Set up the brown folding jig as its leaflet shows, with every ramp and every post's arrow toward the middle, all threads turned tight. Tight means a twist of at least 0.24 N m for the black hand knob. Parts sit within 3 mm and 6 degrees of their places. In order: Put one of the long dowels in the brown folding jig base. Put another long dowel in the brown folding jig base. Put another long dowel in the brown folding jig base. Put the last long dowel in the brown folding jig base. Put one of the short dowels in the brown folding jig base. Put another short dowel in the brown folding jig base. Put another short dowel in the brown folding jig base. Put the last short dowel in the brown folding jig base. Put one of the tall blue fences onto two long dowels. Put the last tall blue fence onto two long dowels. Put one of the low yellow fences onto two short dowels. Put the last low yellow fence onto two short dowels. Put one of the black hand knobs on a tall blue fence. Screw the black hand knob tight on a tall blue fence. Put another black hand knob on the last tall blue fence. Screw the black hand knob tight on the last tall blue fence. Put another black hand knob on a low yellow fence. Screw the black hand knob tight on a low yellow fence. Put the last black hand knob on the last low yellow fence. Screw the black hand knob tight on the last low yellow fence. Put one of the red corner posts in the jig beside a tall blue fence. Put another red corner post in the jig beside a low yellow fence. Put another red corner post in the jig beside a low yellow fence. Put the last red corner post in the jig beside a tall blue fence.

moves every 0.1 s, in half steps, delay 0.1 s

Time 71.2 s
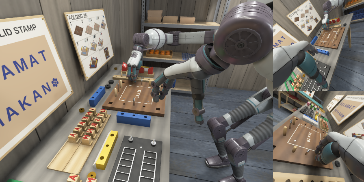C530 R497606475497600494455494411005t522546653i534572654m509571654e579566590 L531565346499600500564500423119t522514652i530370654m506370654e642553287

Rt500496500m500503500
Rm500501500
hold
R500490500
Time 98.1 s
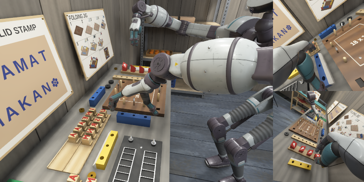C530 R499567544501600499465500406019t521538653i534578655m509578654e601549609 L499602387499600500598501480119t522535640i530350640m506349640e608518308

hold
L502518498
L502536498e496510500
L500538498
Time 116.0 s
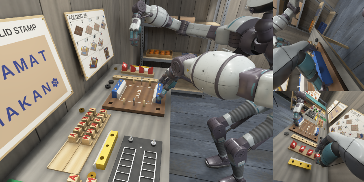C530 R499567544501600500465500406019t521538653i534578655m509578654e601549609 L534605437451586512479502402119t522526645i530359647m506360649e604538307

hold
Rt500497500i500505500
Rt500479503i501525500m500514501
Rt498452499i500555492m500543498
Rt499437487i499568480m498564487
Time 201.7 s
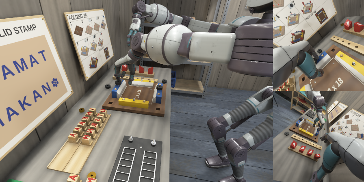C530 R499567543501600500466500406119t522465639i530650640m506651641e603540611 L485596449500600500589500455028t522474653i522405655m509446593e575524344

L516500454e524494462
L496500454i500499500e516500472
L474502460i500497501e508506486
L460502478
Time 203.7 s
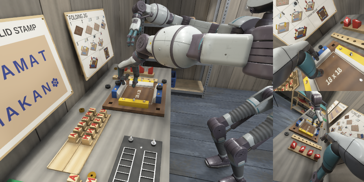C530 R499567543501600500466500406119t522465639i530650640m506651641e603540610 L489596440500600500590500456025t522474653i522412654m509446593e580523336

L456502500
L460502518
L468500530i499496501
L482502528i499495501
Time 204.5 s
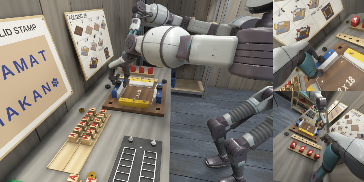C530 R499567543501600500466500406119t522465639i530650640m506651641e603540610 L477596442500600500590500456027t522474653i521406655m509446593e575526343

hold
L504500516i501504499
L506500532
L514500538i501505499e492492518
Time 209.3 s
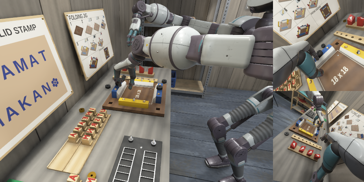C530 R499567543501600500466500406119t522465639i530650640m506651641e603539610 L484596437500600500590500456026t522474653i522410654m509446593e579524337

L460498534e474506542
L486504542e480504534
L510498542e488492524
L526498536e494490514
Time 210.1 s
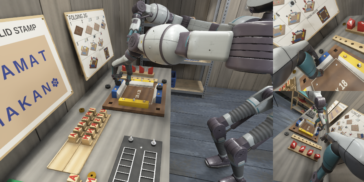C530 R499567543501600500466500406119t522465639i530650640m506651641e603539610 L482596449500600500590500456029t522474653i521403655m509446593e574523346

L544500476i501509499
L530500462i500507499
L510500452i500501500e524500462
L488502452i500497500e516502474
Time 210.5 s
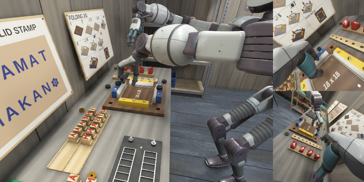C530 R499567543501600500466500406119t522465639i530650640m506651641e603539610 L489596445499600500590501456024t522474653i523414654m509446593e578522340

L468502460i500496500e508506486
L456500478e494508506
L450502494e484510522
L452500516e476508536
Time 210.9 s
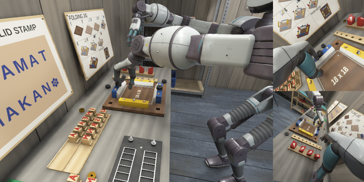C530 R499567543501600500466500406119t522465639i530650640m506651641e603540610 L484596437500600500590500455026t522474653i522410654m509446593e579523337

L460498532e474506542
L486500542e480498536
L510500544e490492522
L524498536e496494510
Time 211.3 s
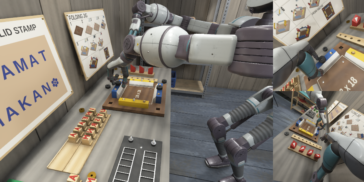C530 R498567543501600500466500406119t522465639i530650640m506651641e603539610 L476596442501600500590499456026t522474653i522410654m509446593e574524345

L532500530i500502500e500496502
L536500520i501506500e504490494
L540500508i501510500e510488486
L542498492i501510499e518490472
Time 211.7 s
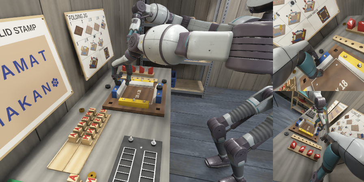C530 R498567543501600500466500406119t522465639i530650640m506651641e603539610 L481596449500600500590500456029t522474653i521403655m509446593e574523346

L544500478i501513499e522494464
L530502480i500507499e516496474
Li500501500
L502500500i500496500
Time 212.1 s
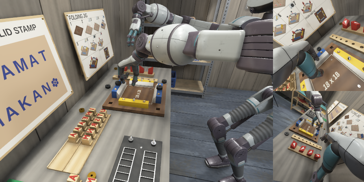C530 R499567543501600500466500406119t522465639i530650640m506651641e603539610 L490596446499600500590501456024t522474653i522414654m509446593e577521341

hold
hold
hold
hold
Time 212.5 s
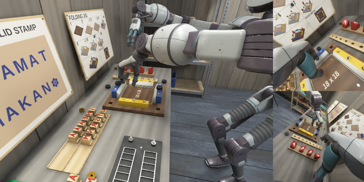C530 R499567543501600500466500406119t522465639i530650640m506651641e603539611 L490596446500600500590500456025t522474653i522410654m509446593e577521341

L500498498
hold
hold
hold
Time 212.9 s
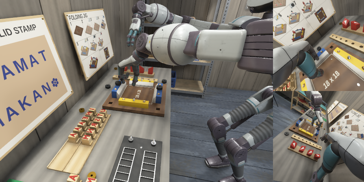C530 R499567543501600500466500406119t522465639i530650640m506651641e603539610 L490596446500600500590500456026t522474653i522410654m509446593e578521340

L500500470
L494500446
L472502446e512510478
L450502464e494510504
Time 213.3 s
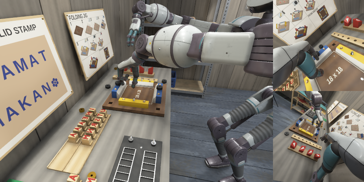C530 R499567543501600500466500406119t522465639i530650640m506651641e603539611 L489596439500600500590500456026t522474653i522410654m509446593e580522337

L438502496e480510528
L440502526e472508544
L462502554e468504554
L486502564e472498552
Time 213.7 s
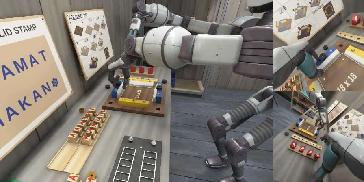C530 R498567543501600500466500406119t522465639i530650640m506651641e603539610 L476596440501600500590500456026t522474653i522410654m509446593e576524342

L500500542
L502498514
hold
hold
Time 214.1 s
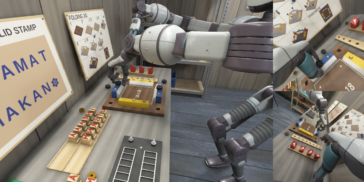C530 R499567543501600500466500406119t522465639i530650640m506651641e604539610 L476597447500600500590500456026t522474653i522410654m509446593e573524349

hold
hold
L500500502
L500500504
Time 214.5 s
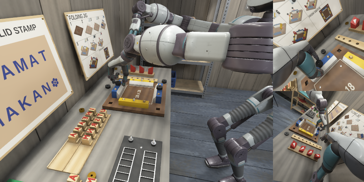C530 R499567543501600500466500406119t522465639i530650640m506651641e604539610 L476597447500600500590500456026t522474653i522410654m509446593e573524348

hold
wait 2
Lt500497500i500502500
Lt500495500i500503500
Li500503500
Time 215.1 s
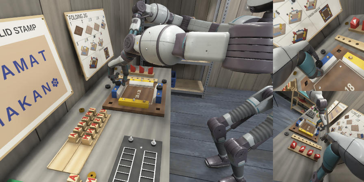C530 R499567543501600500466500406119t522465639i530650640m506651641e604539610 L476597447500600500590500456024t522472653i523411654m509446593e572524349

Lt500496500i500503500
Lt500497500i500503500
Lt499497500i500503500
Lt500497500i500499500
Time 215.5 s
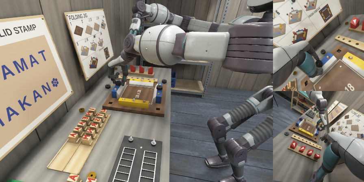C530 R499567543501600500466500406119t522465639i530650640m506651641e604539610 L476597447500600500590500456017t522467653i523414654m509446593e572524349

Lt500496500
Lt500500501
Lt500490498i501511498m500500499
L498500500t502479493i503522494m500501496
Lt502474491i504527492
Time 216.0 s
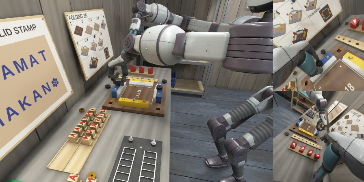C530 R499567543501600500466500406119t522465639i530650640m506651641e604539610 L476597447500600500590500456013t522464653i523415654m509446592e572524349

L500498500500510500500t503473490i505527491m500500496
L500498500500524500500t503471489i505528490m500500496
L500498500502534500500m500500496
L500498502502538500500m500500496
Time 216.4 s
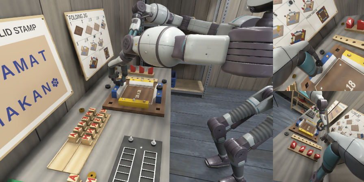C530 R499567543501600500466500406119t522465639i530650640m506651641e604539610 L475597447500600500584500446012t523463653i523416654m509446586e572526348

L500498502500538500500m500500496e496532498
L500498502500538498500
L502498502502532498500t501471490m500499497
L502498502502522500500
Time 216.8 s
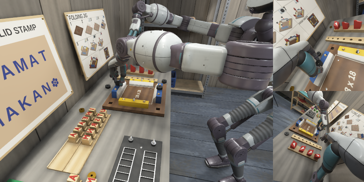C530 R499567543501600500466500406119t522465639i530650640m506651641e603540610 L475597447500600500566500425012t524463653i523416654m509446582e572533347

L502498504500516500500e496506508
L504498504500514498500t499471489i505529490m500499498
L504498504500514498500
L504498504500514500500
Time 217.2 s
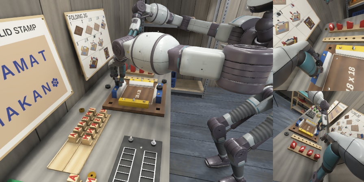C530 R498567543501600500466500406119t522465639i530650640m506651641e603539610 L475597447500600500557500418013t524463653i523416654m509444579e571536348

L504498504500514500500
L504498504500514500500
L504498504500514500500
L504498504500514498500
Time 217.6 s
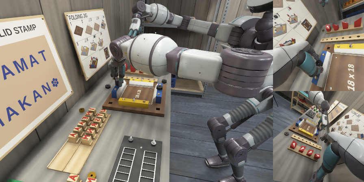C530 R498567543501600500466500406119t522465639i530650640m506651641e603539610 L475597447499600501549501413013t524463653i523416654m509444578e571539349

L504498504500514498500
L504498504500514500500
L506498504500514500500t498471489
L502498500500498500500
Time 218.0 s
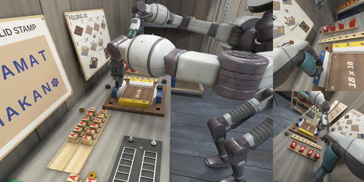C530 R498567543501600500466500406119t522465639i530650640m506651641e603539610 L475597447499600501542501409013t525463653i523416654m509444578e570542350

L500498502500494500500
L502498502
hold
Lt497472490
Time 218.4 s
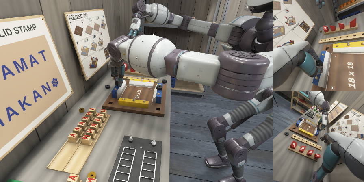C530 R499567543501600500466500406119t522465639i530650640m506651641e604539611 L475597447499600501544501410013t524463653i523416654m509444578e570542350

Lt497476492i504525492
Lt499490497i502511497
Lt501500500i500499500
Lt500501500
hold
Li500499500
Lt500501500i500498500
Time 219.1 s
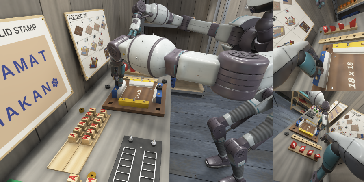C530 R499567543501600500466500406119t522465639i530650640m506651641e604539610 L475597447499600501543501410017t524466653i522414654m509444578e570542350

Lt499506500i499494500m500501503
Lt498509500m500501507
Lt498507500m500500507
Lt498503500i500500501m500500508
L500482500m499500507
